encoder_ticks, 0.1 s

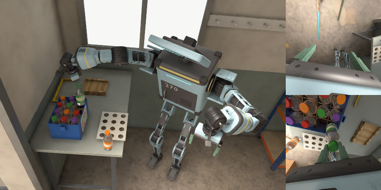R joints 141 6 117 69 44 87 149, 459 -552 286, -18 11 -98, -52 -85 0, 30. L joints 123 45 -74 82 96 -115 41, 529 307 377, 0 0 -100, 0 -100 0, 110. Torso joints 454. Base. Camera 1255 354 1255, -66 -35 -66, -53 85 7
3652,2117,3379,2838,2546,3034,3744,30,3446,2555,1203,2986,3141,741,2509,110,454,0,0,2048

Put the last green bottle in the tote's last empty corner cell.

3633,2117,3389,2853,2559,3008,3737,22,3445,2555,1202,2986,3140,742,2509,110,454,0,0,2048
